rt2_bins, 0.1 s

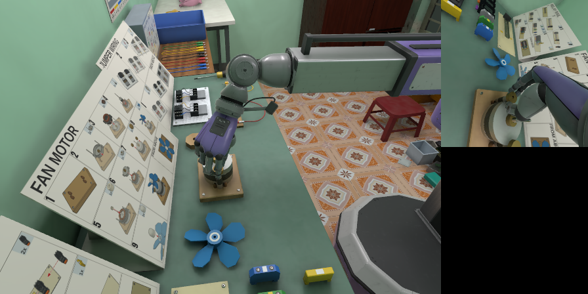R 813 78 85, 14 -9 -99, 52 86 0, 19, tips 15 29 121, 24 64 123, 6 63 122, -8 31 77, -18 32 69. Base. Camera 816 528 538, -2 -76 -65, -99 9 -7

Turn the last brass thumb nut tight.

0 128 128 128 128 128 120 246 128 128 128 128 127 128 128 128 128 128 128 127 129 128 127 128 128 128
